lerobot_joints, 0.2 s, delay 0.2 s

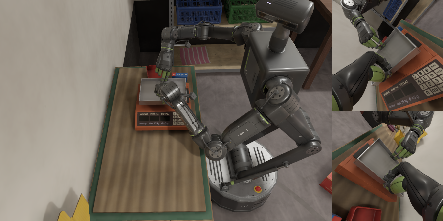R joints 62 46 -50 103 92 -71 -44, 489 -126 131, 25 8 -97, 3 99 10, 0, tips 15 40 124, 24 52 126, 6 52 125, -10 40 60, -21 39 54. L joints 49 16 -28 100 67 -93 -45, 494 32 130, 26 -12 -96, 3 99 -11, 0, tips 15 -42 124, 23 -55 125, 6 -56 125, -10 -40 63, -21 -39 57. Torso joints 351. Base. Camera 476 880 1012, 1 -66 -75, -100 2 -3
{"right_j1.pos": 62.0, "right_j2.pos": 45.7, "right_j3.pos": -50.0, "right_j4.pos": 103.1, "right_j5.pos": 92.2, "right_j6.pos": -71.1, "right_j7.pos": -44.3, "right_grip.pos": 0, "right_thumb_x.pos": 15.4, "right_thumb_y.pos": 39.6, "right_thumb_z.pos": 123.8, "right_index_x.pos": 24.5, "right_index_y.pos": 51.6, "right_index_z.pos": 125.8, "right_middle_x.pos": 5.8, "right_middle_y.pos": 52.5, "right_middle_z.pos": 125.2, "right_ring_x.pos": -9.7, "right_ring_y.pos": 39.8, "right_ring_z.pos": 59.9, "right_little_x.pos": -20.7, "right_little_y.pos": 39.2, "right_little_z.pos": 54.2, "left_j1.pos": 49.3, "left_j2.pos": 15.8, "left_j3.pos": -27.5, "left_j4.pos": 99.8, "left_j5.pos": 67.4, "left_j6.pos": -92.7, "left_j7.pos": -44.5, "left_grip.pos": 0, "left_thumb_x.pos": 15.1, "left_thumb_y.pos": -42.4, "left_thumb_z.pos": 123.9, "left_index_x.pos": 23.3, "left_index_y.pos": -54.8, "left_index_z.pos": 125.0, "left_middle_x.pos": 5.7, "left_middle_y.pos": -55.5, "left_middle_z.pos": 124.5, "left_ring_x.pos": -10.0, "left_ring_y.pos": -39.9, "left_ring_z.pos": 62.6, "left_little_x.pos": -20.9, "left_little_y.pos": -39.3, "left_little_z.pos": 56.6, "t1.pos": 350.7, "forward.pos": 0.0, "left.pos": 0.0, "turn_left.pos": 0.0}

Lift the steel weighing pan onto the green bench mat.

{"right_j1.pos": 65.4, "right_j2.pos": 44.5, "right_j3.pos": -49.4, "right_j4.pos": 103.0, "right_j5.pos": 92.9, "right_j6.pos": -73.8, "right_j7.pos": -41.7, "right_grip.pos": 0, "right_thumb_x.pos": 17.2, "right_thumb_y.pos": 60.4, "right_thumb_z.pos": 114.7, "right_index_x.pos": 20.9, "right_index_y.pos": 39.9, "right_index_z.pos": 120.9, "right_middle_x.pos": 5.2, "right_middle_y.pos": 42.6, "right_middle_z.pos": 119.8, "right_ring_x.pos": -9.7, "right_ring_y.pos": 40.8, "right_ring_z.pos": 57.0, "right_little_x.pos": -21.0, "right_little_y.pos": 40.2, "right_little_z.pos": 51.5, "left_j1.pos": 52.4, "left_j2.pos": 16.0, "left_j3.pos": -26.5, "left_j4.pos": 100.0, "left_j5.pos": 69.3, "left_j6.pos": -95.2, "left_j7.pos": -42.7, "left_grip.pos": 0, "left_thumb_x.pos": 17.1, "left_thumb_y.pos": -58.1, "left_thumb_z.pos": 118.2, "left_index_x.pos": 22.0, "left_index_y.pos": -47.0, "left_index_z.pos": 122.1, "left_middle_x.pos": 5.4, "left_middle_y.pos": -48.6, "left_middle_z.pos": 121.4, "left_ring_x.pos": -9.9, "left_ring_y.pos": -40.0, "left_ring_z.pos": 58.5, "left_little_x.pos": -20.9, "left_little_y.pos": -39.9, "left_little_z.pos": 53.6, "t1.pos": 350.8, "forward.pos": 0.0, "left.pos": -0.1, "turn_left.pos": 0.0}
